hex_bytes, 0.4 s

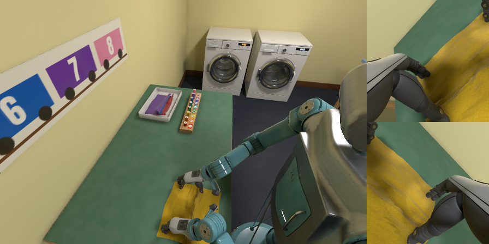R 41 803 439, -3 100 1, -96 -3 26, 86, tips 14 -5 125, 21 94 127, 4 99 126. L -11 804 252, -3 100 1, 97 3 -26, 90, tips 14 10 124, 21 -91 127, 4 -98 125. Base. Camera 818, 0 66 75, 100 -1 0

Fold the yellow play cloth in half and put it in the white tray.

80382E7F18008008005178088117F78008008007FF7F67F37FB7DF7F380080080047A8027D48058038107F280181D800800800800
